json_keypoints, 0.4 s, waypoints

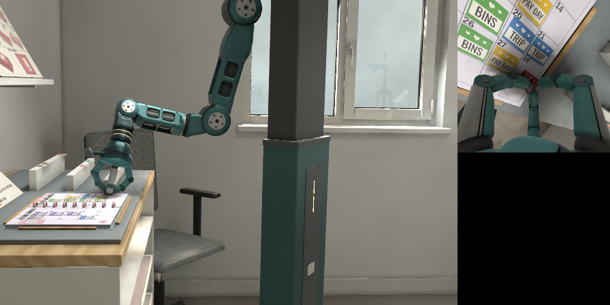R 336 304 885, 26 3 -96, 64 -75 15, 17, tips 0 -17 137, 15 9 137, -14 8 136. Base. Camera -799 1478 1205, 52 -84 -12, -85 -53 2
{"arm": {"points": [305.1, 299.6, 1000.5, 324.4, 317.7, 882.0, 348.3, 289.8, 887.4], "thumb": [0.0, -16.8, 136.7], "index": [15.1, 8.7, 136.6], "middle": [-14.1, 8.2, 136.2]}, "base": [0.0, 0.0, 0.000]}

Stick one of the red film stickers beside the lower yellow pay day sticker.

{"arm": {"points": [300.0, 305.4, 996.8, 326.1, 321.2, 879.4, 345.1, 291.3, 885.0], "thumb": [0.0, -17.3, 136.4], "index": [13.4, 7.9, 135.9], "middle": [-14.4, 8.3, 136.3]}}
